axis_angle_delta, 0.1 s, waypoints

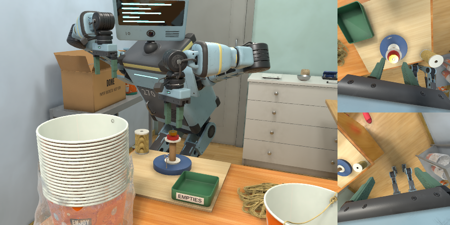R 431 29 294, 0 0 -100, 0 -100 0, 110. L 438 427 173, 0 0 -100, -9 -100 0, 46. Base. Camera 1157 1096 485, -69 -67 -27, -70 72 2

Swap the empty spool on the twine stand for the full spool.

right position: 0.0 0.0 0.0
left position: 0.0 0.0 0.0; rotation: -0.49 -0.24 -0.84 0.2
base: -0.1 0.0 0.0
